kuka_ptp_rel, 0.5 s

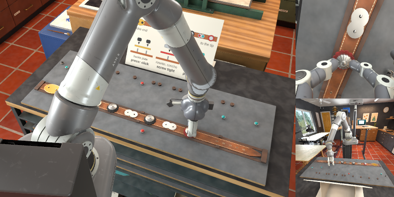R joints 33 37 -18 117 15 33 -75, 375 -351 47, 1 0 -100, 100 -2 1, 22, tips 0 -25 175, 30 100 173, 0 20 177, -30 101 173. Torso joints 828. Base. Camera -344 -231 958, 69 5 -73, 7 -100 1

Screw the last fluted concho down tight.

PTP_REL {A1 -13.03, A2 4.32, A3 -15.89, A4 -0.10, A5 16.75, A6 6.12, A7 44.72}
GRIP(6.1)
